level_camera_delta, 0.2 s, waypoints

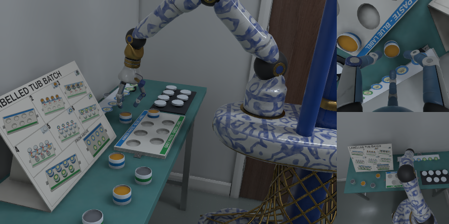R -134 496 1212, -13 99 2, -99 -13 -5, 55, tips 0 -35 147, 31 18 147, -31 18 147. Base. Camera 578, 2 40 92, 100 -6 0

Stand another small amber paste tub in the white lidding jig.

R498502499499510501501t500500500i500500500m500500500
